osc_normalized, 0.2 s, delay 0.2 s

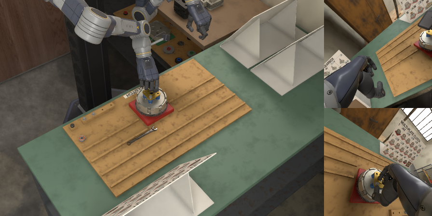R 425 -15 108, 3 -1 -100, 95 -32 4, 9, tips 18 30 106, 18 64 107, 7 44 74, -10 41 64, -21 39 59. L 362 259 202, 0 0 -100, -100 0 0, 24, tips 16 -20 106, 16 -74 108, 6 -44 74, -10 -40 66, -22 -39 59. Base. Camera 1306 -699 1303, -49 42 -76, 61 79 3

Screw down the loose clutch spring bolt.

[0.011, 0.001, 0.005, 0.002, -0.008, 0.520, 0.82, 0.000, 0.000, 0.000, 0.000, 0.000, 0.000, 0.000, 0.000, 0.000, 0.000, -0.004, 0.007, 0.000, 0.000, 0.000, 0.001, -0.003, 0.001, 0.000, 0.000, 0.000, 0.49, 0.000, 0.000, 0.000, 0.000, 0.000, 0.000, 0.000, 0.000, 0.000, 0.000, 0.000, 0.000, 0.000, 0.000, 0.000, 0.000, 0.000, 0.000]
